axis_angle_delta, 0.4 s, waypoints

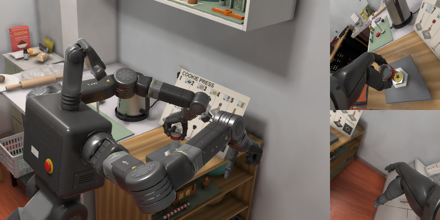R 370 -468 330, 0 0 -100, 100 0 0, 96, tips 15 -12 123, 23 106 124, 6 106 125, -10 40 66, -21 39 60. L 546 13 147, 0 2 -100, 27 -96 -2, 47, tips 15 -15 124, 24 -78 126, 6 -76 126, -10 -40 66, -22 -39 59. Base. Camera -555 -1137 1114, 59 66 -47, 76 -65 4

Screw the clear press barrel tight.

right position: 0.0 0.0 0.0; thumb: 0.0 0.0 0.0; index: -0.1 0.0 0.0; middle: -0.1 0.0 0.0; ring: 0.0 0.0 0.0; little: 0.0 0.0 0.0
left position: 0.0 0.0 0.0; gripper: 2.8; thumb: 0.2 -3.0 -0.7; index: -0.2 1.6 -0.3; middle: 0.0 1.6 -0.4; ring: 0.0 0.0 -0.3; little: 0.1 0.0 -0.3
base: 0.0 0.0 0.0
